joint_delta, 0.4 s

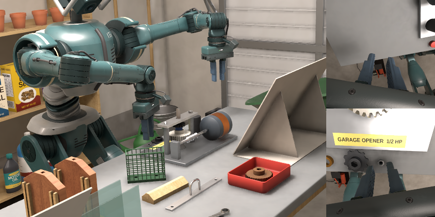R joints 94 20 -105 114 -92 75 -101, 349 -23 41, 0 1 -100, 25 -97 -1, 24. L joints 109 68 -99 111 99 -96 17, 409 323 171, 0 1 -100, -43 -90 0, 23. Torso joints 313. Base. Camera 1487 -1333 625, -61 75 -27, 78 62 -6

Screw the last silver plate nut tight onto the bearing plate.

L518500476501504510749500 B500500500
